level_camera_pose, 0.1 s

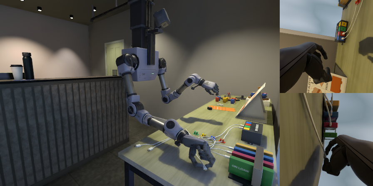R 262 391 511, -3 55 -83, 96 -22 -18, 2, tips 14 33 108, 22 55 109, 5 45 63, -12 43 56, -28 40 51. L 626 209 1152, 68 73 7, -29 18 94, 15, tips 15 -26 108, 23 -67 109, 5 -44 74, -11 -40 66, -27 -38 60. Base. Camera 1239, 0 16 99, 100 0 0
R566598378497555417596478482002t500500500i500500500m500500500r500500500l500500500 L656552538568573507471518594015t500500500i500500500m500500500r500500500l500500500 B500500500

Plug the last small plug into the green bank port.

R566591378497547412596477484000t502508497i499491496m500500499r500501500l500501499 L657552538t500500499
